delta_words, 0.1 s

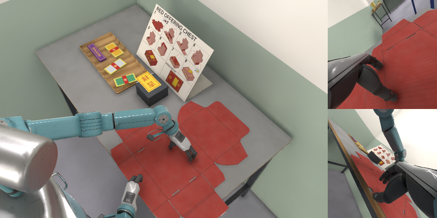R -118 1140 401, 15 85 51, 24 -53 81, 40, tips 15 19 124, 21 74 125, 4 74 125. L 67 1156 558, 0 100 0, -85 1 53, 86, tips 15 4 125, 21 -98 125, 5 -96 125. Base. Camera 1173, -1 83 56, 100 1 0

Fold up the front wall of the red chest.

R right 0 tipaway 0 open 1t500499500i500500500m500500500 L left 2 down 14 away 1 tipleft 1 open 2t500499500i500500500m500498501 B500500500
